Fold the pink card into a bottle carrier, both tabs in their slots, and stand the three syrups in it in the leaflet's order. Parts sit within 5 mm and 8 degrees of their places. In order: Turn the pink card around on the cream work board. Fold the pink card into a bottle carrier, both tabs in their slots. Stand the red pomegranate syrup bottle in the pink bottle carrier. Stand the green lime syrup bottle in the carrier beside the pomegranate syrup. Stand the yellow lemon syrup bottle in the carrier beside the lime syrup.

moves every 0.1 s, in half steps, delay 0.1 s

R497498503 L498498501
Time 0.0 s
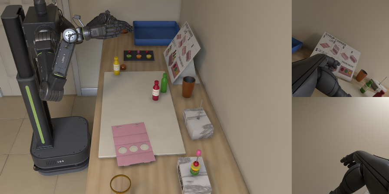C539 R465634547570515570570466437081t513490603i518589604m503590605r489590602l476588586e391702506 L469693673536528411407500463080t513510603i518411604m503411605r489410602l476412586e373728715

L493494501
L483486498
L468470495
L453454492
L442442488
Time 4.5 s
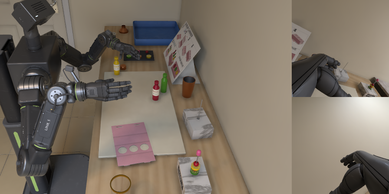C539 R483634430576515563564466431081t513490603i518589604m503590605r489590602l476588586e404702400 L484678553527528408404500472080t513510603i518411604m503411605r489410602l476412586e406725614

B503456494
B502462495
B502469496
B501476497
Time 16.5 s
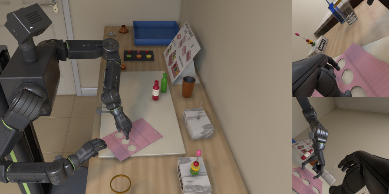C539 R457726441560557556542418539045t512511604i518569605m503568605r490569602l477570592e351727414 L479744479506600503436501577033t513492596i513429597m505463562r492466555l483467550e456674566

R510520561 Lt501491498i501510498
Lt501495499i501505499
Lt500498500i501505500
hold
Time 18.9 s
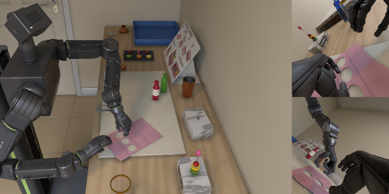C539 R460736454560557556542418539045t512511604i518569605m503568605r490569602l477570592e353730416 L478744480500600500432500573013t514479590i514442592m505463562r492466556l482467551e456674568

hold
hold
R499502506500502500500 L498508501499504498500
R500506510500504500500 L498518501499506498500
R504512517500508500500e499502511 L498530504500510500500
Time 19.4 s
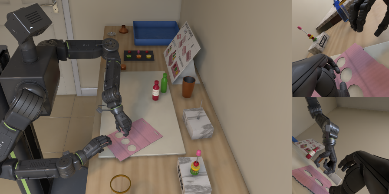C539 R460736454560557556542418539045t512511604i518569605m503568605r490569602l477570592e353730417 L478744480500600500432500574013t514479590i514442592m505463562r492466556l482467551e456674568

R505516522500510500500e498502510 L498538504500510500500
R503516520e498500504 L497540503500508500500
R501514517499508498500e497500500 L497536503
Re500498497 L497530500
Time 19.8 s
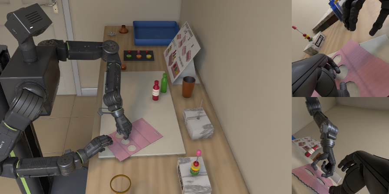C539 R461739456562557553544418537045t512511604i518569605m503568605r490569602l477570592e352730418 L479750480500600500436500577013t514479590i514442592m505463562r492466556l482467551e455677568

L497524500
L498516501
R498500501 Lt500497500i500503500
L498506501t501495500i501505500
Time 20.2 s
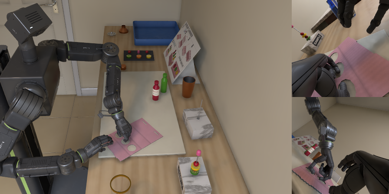C539 R462739457564557552544418536045t512511604i518569605m503568605r490569602l477570592e352730418 L478754480500600500436500577013t514479590i514442591m505463562r492466556l482467551e455680567

Li500504501
L497506503i500504501
Li500504501
hold
Lt500498500i501505500
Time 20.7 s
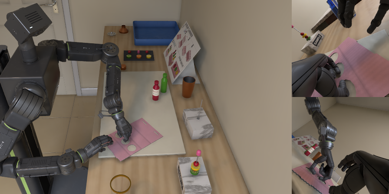C539 R462740457564557552544418536045t512511604i518569605m503568605r490569602l477570592e352730418 L479754480500600499436501577007t515474590i514445591m505463562r492466556l482467551e455680567

Lt500498500
Lt500498500
Li500504501
Lt500498501i500504501
L497502503
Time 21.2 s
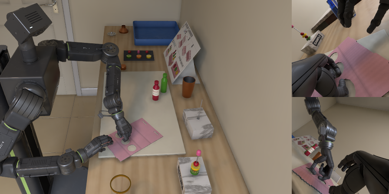C539 R462740457564557552544418536045t512511604i518569605m503568605r490569602l477570592e352730418 L479754480500600499436501577004t515472590i515449591m505463562r492466556l482467551e455681567

L497496503t500503500i500504500
L497490503t500503500i501505500
L498482501t500500499i500501500l500500499
L500474503t500496499i500502499m500500499r500500498l500500498
L500468503t500494498i500502498m500500497
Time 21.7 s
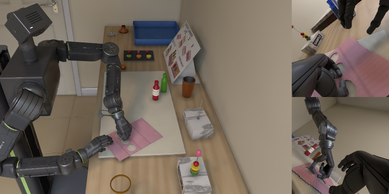C539 R462740457564557552544418536045t512511604i518569605m503568605r490569602l477570592e352730418 L478753480500600500436500577003t515474590i516453592m505463562r492466556l482467551e455680567

L501466504r500500497l501500498
L503468503t500500501i500501501m500500501r500500501l500500501
L501476504t500498502i500503502
Lt500497502
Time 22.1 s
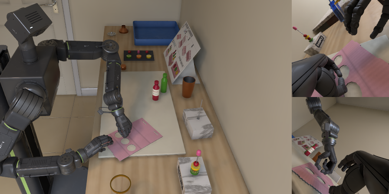C539 R462740457564557552544418536045t512511604i518569605m503568605r490569602l477570592e352730418 L479748480500600500436500577000t515469589i516454590m505464560r492466554l482467548e455676568

hold
Lt500495500i500502499
Lt500498498i500503498
Lt500496497i501506497m500500498r500500498l501500498
Lt501498498i501504498
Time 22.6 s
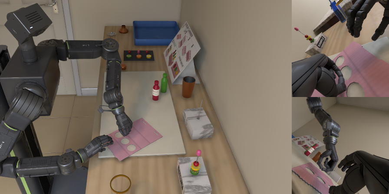C539 R462740457564557552544418536045t512511604i518569605m503568605r490569602l477570592e352730418 L479746481500600500436500577000t514466590i516457592m505464562r492466555l482467550e455675569

R493498498 Lt500502500i500499499
R489494496 L498498501t500508501i499491500m500500501r500500501l500500501
R485492494 L498490501t499512501i498486500m500500502
R482492494500502500500 L498478501t499511501i498487500
R486494496 L497464500t500507501i499492500l500500501e501470502
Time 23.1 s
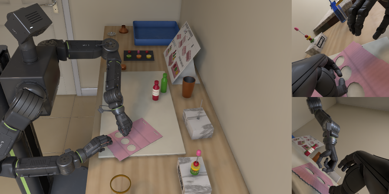C539 R461739457564557552544418536045t512511604i518569605m503568605r490569602l477570592e351729418 L479746481500600500436500577003t514472591i515450592m505464561r492466555l482467549e455675569

L497452500t500503499e503458500
L497452500e501460502
L500460500
L498472501
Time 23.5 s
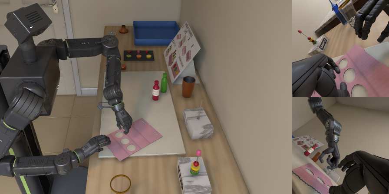C539 R459738456564557551545418536045t512511604i518569605m503568605r490569602l477570592e349728419 L479740481500600500436500577013t514479591i514442591m505464562r492466555l482467550e455670569

hold
hold
hold
hold
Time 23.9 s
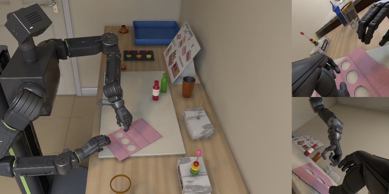C539 R459738456564557551545418536045t512511604i518569605m503568605r490569602l477570592e349728418 L479737481500600500436500577013t514479590i514442591m505464562r492466555l482467550e455667570

R500500503 L497508500
R502502506 L496516498500502500500
R506504508 L493526498
R508506509 L492530499
R508504509 L493532501
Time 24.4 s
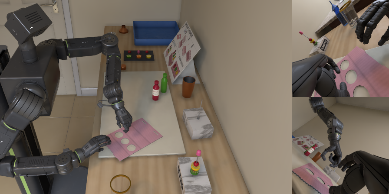C539 R460739457564557551545418536045t512511604i518569605m503568605r490569602l477570592e350728419 L479739480500600500437500578013t514479590i514442591m505464562r492466555l482467550e455669569

R506504508 L494528499
L496520501
hold
hold
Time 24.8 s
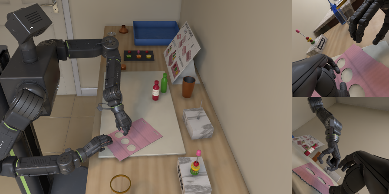C539 R461740458564557551545418536045t512511604i518569605m503568605r490569602l477570592e351730419 L478743480500600500437500578013t514479590i514442591m505464562r492466555l482467550e455673569

hold
hold
L498510501
L498520501
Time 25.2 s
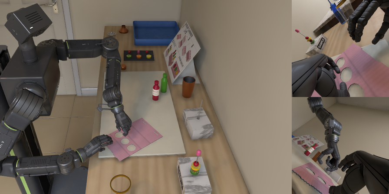C539 R461740458564557551545418536045t512511604i518569605m503568605r490569602l477570592e351730419 L478744480500600500437500578013t514479590i514442591m505464562r492466555l482467550e455673569

L500530500
L500536500
L498538501
L498536501
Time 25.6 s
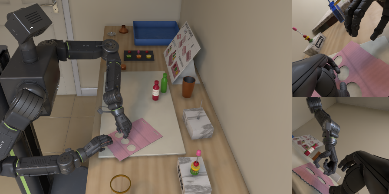C539 R461740458564557551545418536045t512511604i518569605m503568605r490569602l477570592e351730419 L478749480500600500437500578013t514479590i514442591m505464562r492466555l482467550e455676568

L498530501
L498524501e501510492
L498516501e501506494
Lt500498500i500503500
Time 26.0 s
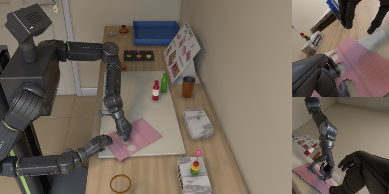C539 R461740458564557551545418536045t512511604i518569605m503568605r490569602l477570592e351730419 L478754480500600500437500578013t514479590i514442591m505464562r492466555l482467550e455680568

Lt500495500i500504500
L498506501i500504501
hold
L497506503i501504501
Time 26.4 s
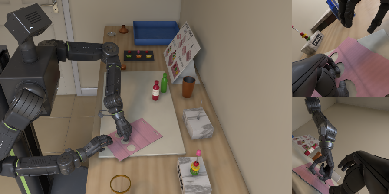C539 R461740458564557551545418536045t512511604i518569605m503568605r490569602l477570592e351729419 L479754480500600499437500578009t514476590i514444591m505464562r492466555l482467550e455680567

hold
Lt500503501i500504501
Li500504501
Lt500503500
Li500505500
hold
L495502504
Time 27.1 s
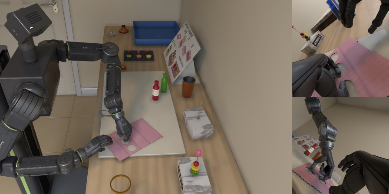C539 R461740458564557551545418536045t512511604i518569605m503568605r490569602l477570592e351730419 L479754480500600499437501578009t514477590i515447591m505464562r492466555l482467550e455680567

L495496504i500504501
L495488504i500504501
L497482503i500504501
L500474503i500505500
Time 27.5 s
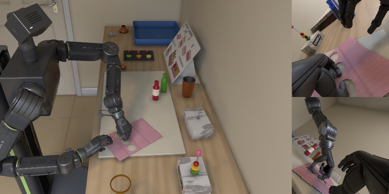C539 R461740458564557551545418536045t512511604i518569605m503568605r490569602l477570592e351730419 L478753480500600500437500578007t514477590i515451592m505464562r492466555l482467550e455680567

L500470503i501505500
L501466504i500501499
L501468504t501496499i501503498m500500499r500500499l500500499
L503476503t500498500i500502499m500500501r500500501l501500500
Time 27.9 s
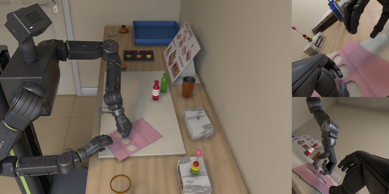C539 R461740458564557551545418536045t512511604i518569605m503568605r490569602l477570592e351730419 L479749481500600500437500578005t514477590i516455592m505464562r492466555l482467550e455677568

L501486502t500496500
Lt500496501r500500501l500500501
hold
Lt500495500
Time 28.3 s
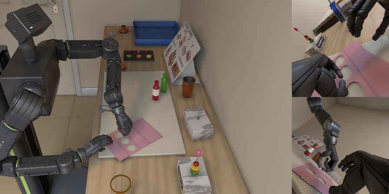C539 R461740458564557551545418536045t512511604i518569605m503568605r490569602l477570592e351730419 L479746481500600500437500578000t514473590i516457591m505464562r492466556l482467550e455675569

Lt500495500
Lt500499500i499493501
R495496497 Lt500507500i498488500
R491494495 L498496501t499511501i498486500
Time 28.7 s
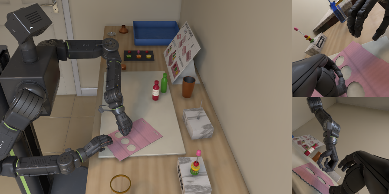C539 R461740458564557551545418536045t512511604i518569605m503568605r490569602l477570592e351730419 L479746481500600500437500578000t514469591i516454592m505464563r492466556l482467550e455675569

R488492492 L498488501t500509501
R485492491 L498478501t500505500
R489494493 L497464500
L497454500
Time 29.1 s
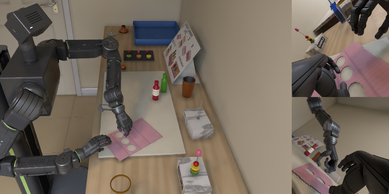C539 R459739457564557551545418536045t512511604i518569605m503568605r490569602l477570592e350728419 L479744481500600500437500578013t514479591i514442591m505464563r492466556l482467550e455674569

L497454500e501464502
L498460501e500464503
L498472501
hold
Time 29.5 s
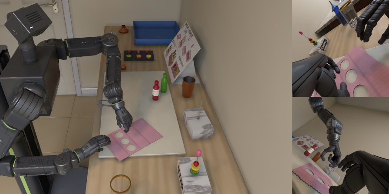C539 R459738456564557551545418536045t512511604i518569605m503568605r490569602l477570592e349728419 L479738481500600500437500578014t514479591i514442591m505464563r492466556l482467550e455669570

hold
hold
hold
R500500503 L496508501
R504502505 L494516499
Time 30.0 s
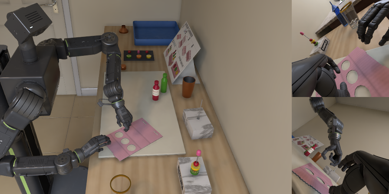C539 R459738456564557551545418536045t512511604i518569605m503568605r490569602l477570592e349728419 L479737481500600500437500578014t514479591i514442591m505464563r492466556l482467550e455667570

R506504508 L493526498
R508504509 L493530498
R506504508 L493532498
R506504508 L494528499
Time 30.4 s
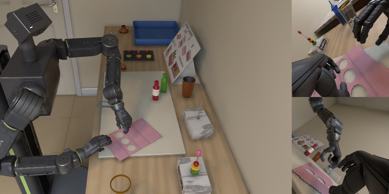C539 R460739457564557551545418536045t512511604i518569605m503568605r490569602l477570592e350729419 L478741481500600500437500578014t514479591i514442591m505464563r492466556l482467550e455670569

L494520499
hold
hold
hold
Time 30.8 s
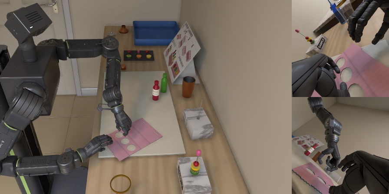C539 R461740458564557551545418536045t512511604i518569605m503568605r490569602l477570592e351729419 L478744480500600500437500578014t514479591i514442591m505464563r492466556l482467550e455673569

hold
L498508501
L501518502
L501530502
L501536502
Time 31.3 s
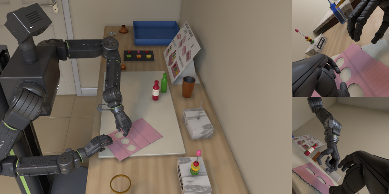C539 R461740458564557551545418536045t512511604i518569605m503568605r490569602l477570592e351729419 L478745480500600500437500578014t514479591i514442591m505464563r492466556l482467550e455674569

L498538501
L498536501
L498532501
L497526500
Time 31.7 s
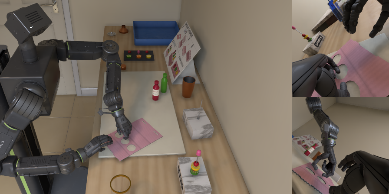C539 R461740458564557551545418536045t512511604i518569605m503568605r490569602l477570592e351729419 L478751480500600500437500578014t514479591i514442591m505464563r492466556l482467550e455678568

L498516501
Lt500497500i500503500
L498506501t500495500i500504501
hold
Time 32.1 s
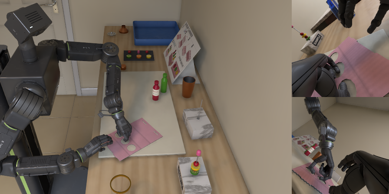C539 R461740458564557551545418536045t512511604i518569605m503568605r490569602l477570592e351729419 L478754480500600500437500578013t514479590i514442591m505464563r492466556l482467550e455680568

L498508501i500505501
hold
Lt500498500i500505500
hold
Lt500497500
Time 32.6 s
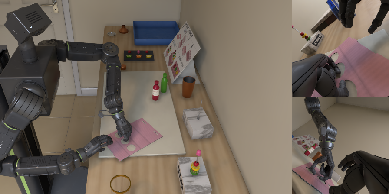C539 R461740458564557551545418536045t512511604i518569605m503568605r490569602l477570592e351729419 L479754480500600499437501578008t514475590i515445591m505464563r492466556l482467550e455681568

Li500504501
Li500504501
L497506503t500497500e502498496
L497502503i500504500e502496499
L495498504t500502500i500505500e503488497
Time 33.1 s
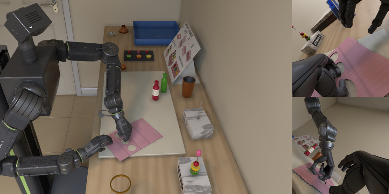C539 R461740458564557551545418536045t512511604i518569605m503568605r490569602l477570592e351729419 L479754480500600499437501578004t514473590i515448591m505464563r492466556l482467550e455680567

L495490504e501488502
L497482503i500504501
L500472503t501500500i500499500
L500468503t501496499i501502499m500500499r500500499l500500499
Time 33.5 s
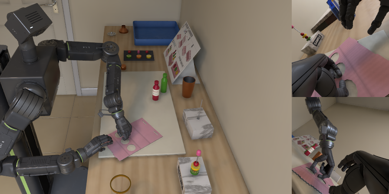C539 R461740458564557551545418536045t512511604i518569605m503568605r490569602l477570592e351730419 L478752480500600500437500578004t514475590i515452592m505464563r492466556l482467550e455679568

L501466504t501494499i501503498m500500497r500500497l501500498
L501468504t500496500i500504500m500499500r499500500l501500500
L503476503t500496501i500504501m500500501r500500501
Lt499497501i500503501l500500501
